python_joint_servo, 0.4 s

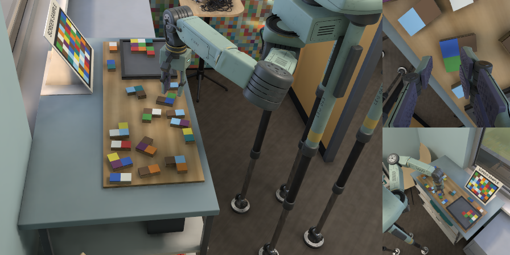R joints -57 107 76 134 68 88 -125, 544 -82 69, 0 -1 -100, 72 -69 1, 37. Torso joints 583. Base. Camera 943 936 879, -32 -68 -66, -93 35 9
arm.servo_j([-0.990, 1.861, 1.323, 2.335, 1.189, 1.532, -2.180])
arm.gripper.move(0.037)
torso.move(0.583)
base.move(0.000, 0.000, 0.000)

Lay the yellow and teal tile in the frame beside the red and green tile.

arm.servo_j([-1.335, 1.842, 1.313, 2.343, 1.198, 1.562, -2.248])
